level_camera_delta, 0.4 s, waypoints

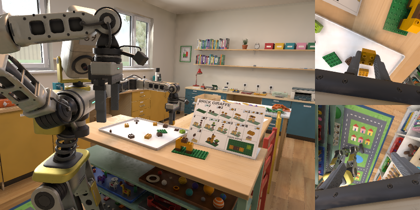R -118 131 517, 0 100 0, -5 0 -100, 110. L 104 377 1269, 0 100 1, -41 0 -91, 31. Base. Camera 514, 1 21 98, 100 -4 0

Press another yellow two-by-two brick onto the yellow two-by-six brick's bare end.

R500500500 L572509375499502500470
